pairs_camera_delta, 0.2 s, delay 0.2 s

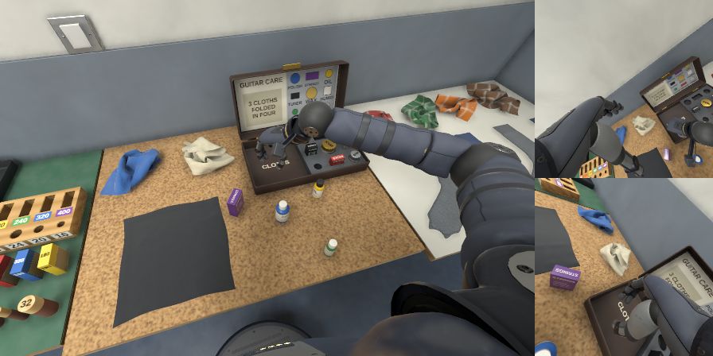R 12 -47 677, 0 61 79, -77 -51 40, 38, tips 15 20 124, 23 73 126, 6 73 125, -10 40 66, -22 39 59. L -47 -260 288, 0 62 79, 31 75 -59, 96, tips 15 12 123, 21 -106 124, 4 -106 125, -13 -107 122, -28 -104 102. Base. Head -18 52. Camera 624, 0 -62 -79

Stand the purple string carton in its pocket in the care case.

R: position x=-63 y=+43 z=-34 rotation rx=-0.4 ry=-9.6 rz=-11.9 grip=+3 thumb thumb_x=+1 thumb_y=-1 thumb_z=+0 index index_x=+0 index_y=+1 index_z=+0 middle middle_x=+0 middle_y=+2 middle_z=+0 ring ring_x=+0 ring_y=+0 ring_z=-1 little little_x=+0 little_y=+0 little_z=+0 | L: position x=+0 y=+0 z=+0 | head pan=+0.1 tilt=+0.0
